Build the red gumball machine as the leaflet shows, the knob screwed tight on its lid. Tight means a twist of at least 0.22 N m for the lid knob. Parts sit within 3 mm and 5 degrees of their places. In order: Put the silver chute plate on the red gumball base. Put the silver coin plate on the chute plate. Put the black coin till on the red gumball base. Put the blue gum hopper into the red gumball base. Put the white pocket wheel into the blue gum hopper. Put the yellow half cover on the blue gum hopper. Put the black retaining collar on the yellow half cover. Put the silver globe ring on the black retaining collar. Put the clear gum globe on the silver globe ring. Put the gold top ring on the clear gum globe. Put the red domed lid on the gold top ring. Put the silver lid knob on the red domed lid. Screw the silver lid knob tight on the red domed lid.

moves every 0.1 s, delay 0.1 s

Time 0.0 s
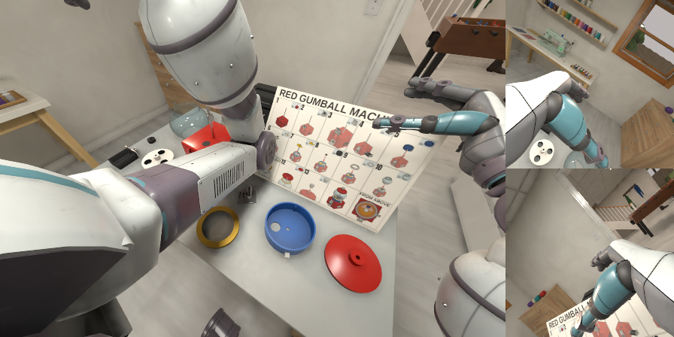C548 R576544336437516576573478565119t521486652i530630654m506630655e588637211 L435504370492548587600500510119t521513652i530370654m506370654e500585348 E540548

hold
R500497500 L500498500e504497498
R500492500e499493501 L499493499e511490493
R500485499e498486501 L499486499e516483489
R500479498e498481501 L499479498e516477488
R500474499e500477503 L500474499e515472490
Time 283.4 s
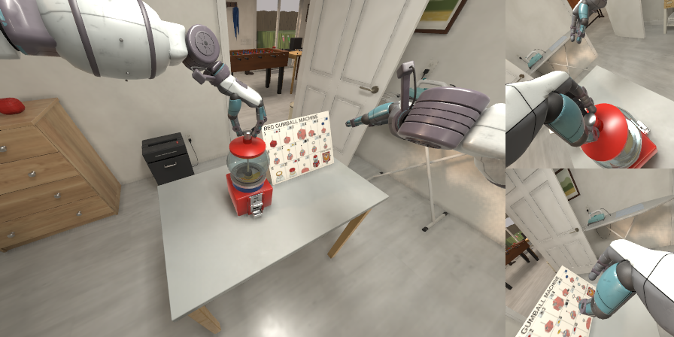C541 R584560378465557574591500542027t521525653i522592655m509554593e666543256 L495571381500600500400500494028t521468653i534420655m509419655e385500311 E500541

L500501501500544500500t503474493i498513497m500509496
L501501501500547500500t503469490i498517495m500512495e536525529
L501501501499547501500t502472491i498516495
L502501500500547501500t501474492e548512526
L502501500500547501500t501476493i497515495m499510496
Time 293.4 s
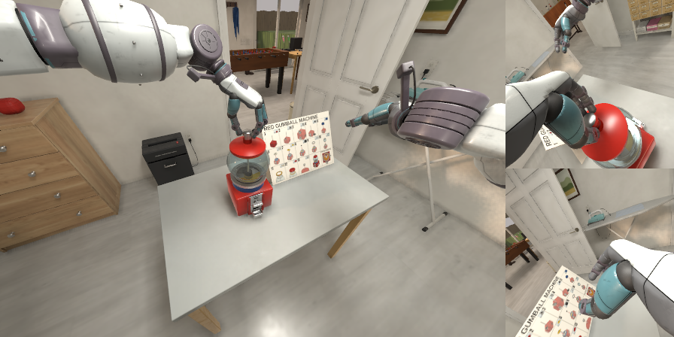C541 R584560378466558574591500542027t521525653i522592655m509554593e666543255 L495571381500600501403500525030t521470653i534419655m509419654e389508317 E500541

L501500500500547501500t502475493i499510497m500509496
L501500499499547501500t503470490i498515495m499513494e547513525
L501500499499547501500m499512495
L501500499500547502500t503472491i498515496m499513495e548505518
L501499499500547502500e548500515
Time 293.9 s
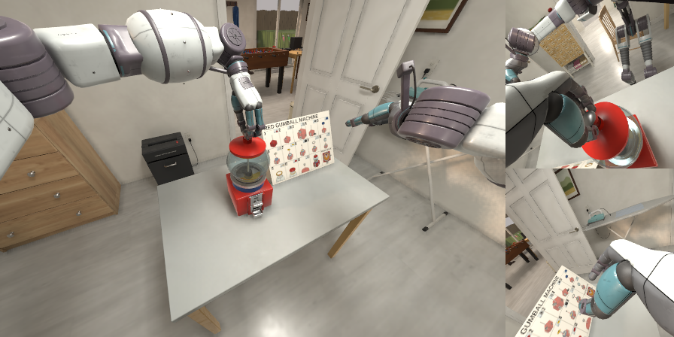C542 R584560378466558574591500542027t521525653i522592655m509554593e666543255 L495571381501600500457500590024t521464652i533419654m508421653e411515328 E500541

L501500499500547502500
L501500499501547502500t502480494i499510497m500508497e538493507
L501500499501547502500t500494499i499503499m500502499e537469499
L500500499500543502500t500501500i500499500m500499500e534458494
L500500500500526502500
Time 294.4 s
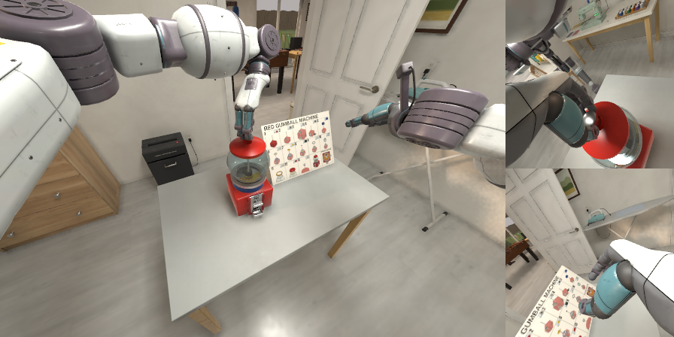C541 R584560378466558574591500542027t521525653i522592655m509554593e666543255 L496572381501600500538500592026t522466653i534418654m508420653e431506331 E500541

Li500499500m500499500e508489497
Lt500500499i500499500m500498500
Lt500503500i500497500m500496500
Li500497500m500496500
L500499499500499500500t500503500i500498500m500497500
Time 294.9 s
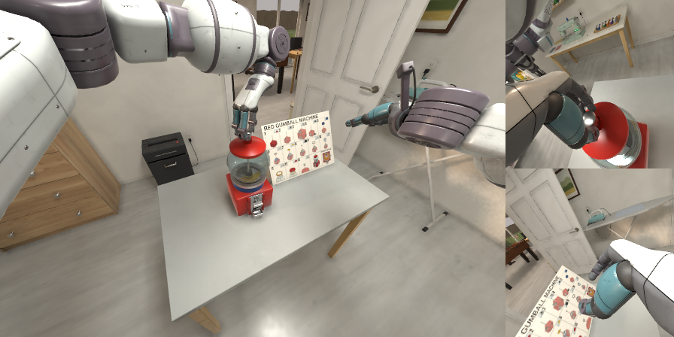C542 R584560378465558574591500542027t521525653i522592655m509554593e666543255 L496571381500600500545500589033t521469652i534415654m508417653e433503330 E500541

L500499500500483500500t500502500m500498500
L500500500500465500500i500499500m501498500e485504499
L498501501500456500500t500501501m501498501e477502497
L498500501500453499500e469498494
L499499500500453499500
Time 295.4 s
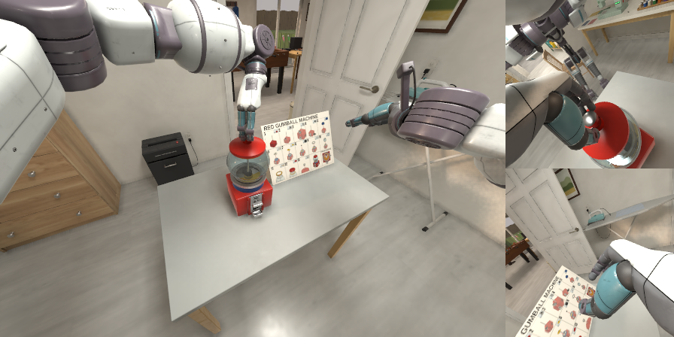C542 R584560378465558574591500542027t521525653i522592655m509554593e666543255 L496572381499600500488499599038t521471653i534413654m509413654e424504328 E500541

L499499500500453499500t500499500i500501500m500501500e451515492
L499500499500453498500t500495500i500505500m500505500e442531492
L498501500500456498500t500494500e443531488
L498499501500473498500i500505500m500505500
L500498500500494498500t500501500i500505500m500505500
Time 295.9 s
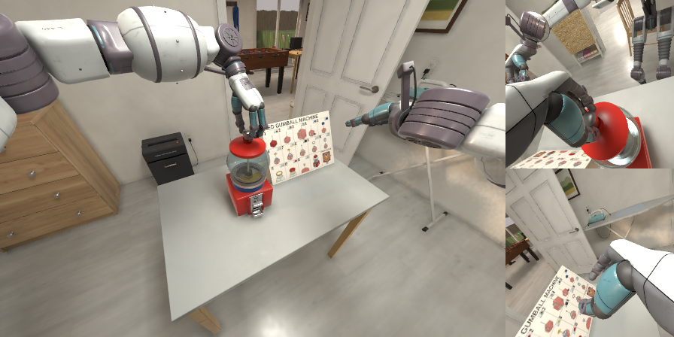C542 R584560378465558574591500542027t521525653i522592655m509554593e667543255 L496572381499600500424499565029t521467653i534417655m509417655e401513324 E500541

L502499499500520499500t501491498i499504499m500505498
L502501500500542500500t502479494i498509497m499509496e540508517
L501502501499552500500t503467489i498513496m499513494e552501518
L502501501500554501500t502474492i499510497m499509496e552495514
L502501500500552501500t500492498i500504499m500503499e545493509
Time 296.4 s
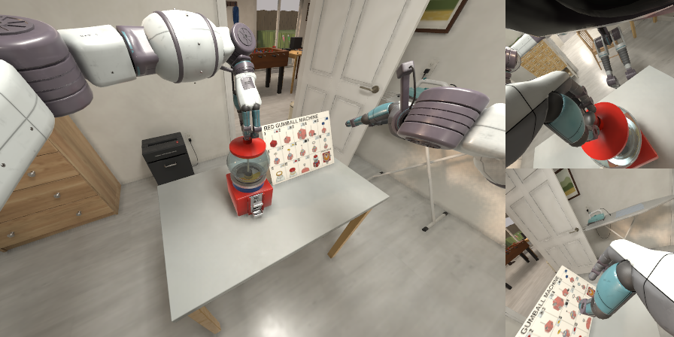C542 R584560378466558574591500542027t521525653i522592655m509554593e666543255 L495571381501600500483500598024t523464653i534419654m508420654e418514330 E500541

L502501499500549502500t499503500i500501500m501500500e540481503
L501500499500536502500t499503500i499500500m501499500e529476499
L501500499500517502500t498503500i499499500
Lt499502500m500498500
Lt499503500i500498499m500497500
